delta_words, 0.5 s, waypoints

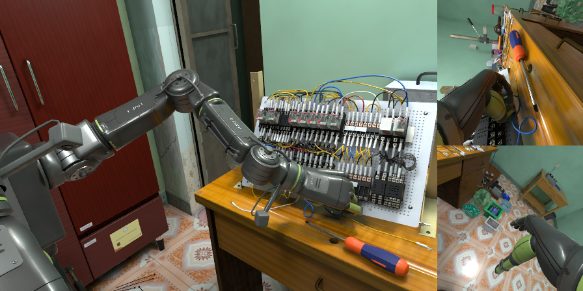R -173 260 173, 0 100 0, 72 0 -70, 96, tips 15 -12 123, 21 106 124, 4 106 125, -13 107 122, -28 104 102. L 230 405 541, 55 72 42, -73 18 66, 0, tips 17 -38 106, 20 -52 108, 7 -45 62, -10 -43 56, -22 -42 51. Camera 425, -5 38 92, 99 12 0

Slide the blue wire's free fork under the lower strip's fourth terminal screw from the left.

R right 0 tipaway 0 L right 1 up 2 away 1t502493497i500508495m500500500r500501500l500500500
